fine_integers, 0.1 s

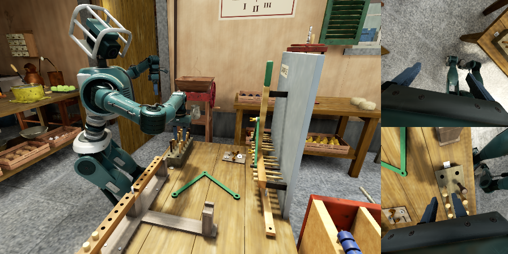R 380 -203 143, 0 0 -100, -88 47 0, 34. L 298 280 294, 0 0 -100, 0 -100 0, 110. Base. Camera 223 -1120 571, 21 91 -37, 97 -23 -1
37965,-20253,14300,16138,-26928,39,3434,29819,27955,29403,31413,26,-53,11000,0,0,0

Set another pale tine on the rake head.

37964,-20253,13400,16145,-26935,40,3434,29815,27946,29424,31413,28,-55,11000,4,-1,3
